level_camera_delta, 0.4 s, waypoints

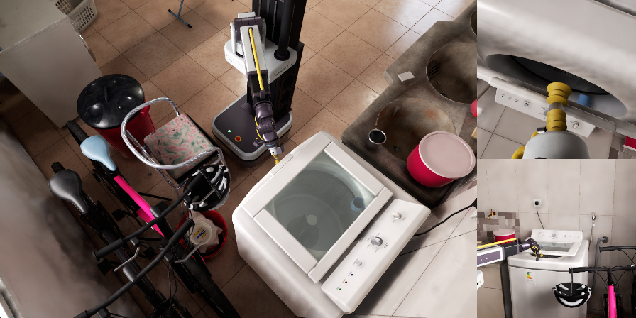R 154 1255 597, 30 74 -60, 40 47 79, 40. Camera 2248, -2 90 44, 100 3 0

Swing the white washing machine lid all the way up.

R514417485476503481500
